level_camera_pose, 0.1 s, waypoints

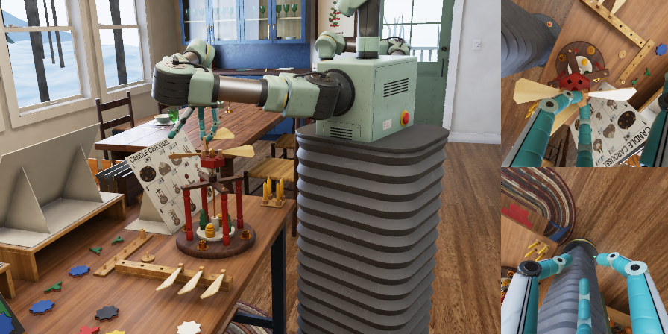R 293 316 1814, 0 100 0, 96 0 -29, 44, tips 0 -30 146, 26 15 147, -26 15 147. L -150 315 1329, 0 100 -4, -73 -3 -69, 79, tips 0 116 124, 11 -7 149, -12 -6 148. Base. Camera 672, -1 30 95, 100 3 0
R573579704500600500596500471044t500500500i500500500m500500500 L463579582500600496427497431079t500500500i500500500m500500500 B500500500

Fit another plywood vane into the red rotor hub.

R573579703500600500596500471044t500499500i501500500 L467575589503600497459498409063i488501495m512502495
